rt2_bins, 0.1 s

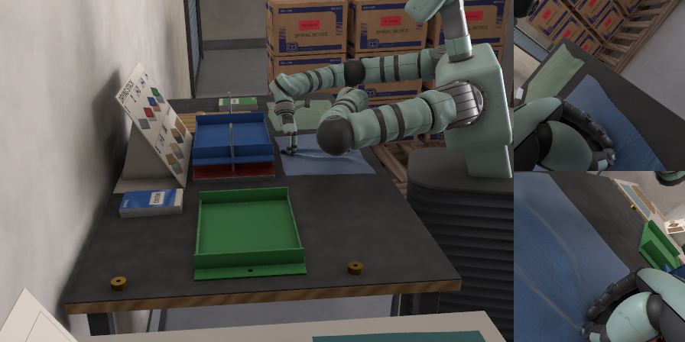R 557 68 832, 0 1 -100, -32 95 1, 5, tips 14 32 103, 17 49 104, 3 50 104. L 392 4 831, 0 0 -100, -32 95 0, 2, tips 14 -36 102, 17 -49 104, 4 -52 104. Base. Camera 193 1610 1444, 27 -88 -39, -96 -28 -3

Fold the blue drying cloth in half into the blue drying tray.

0 128 128 129 128 128 128 244 128 131 127 128 126 127 128 127 127 128 128 128 128 128 128 255 128 128 128 128 128 128 128 128 128 128 128 128
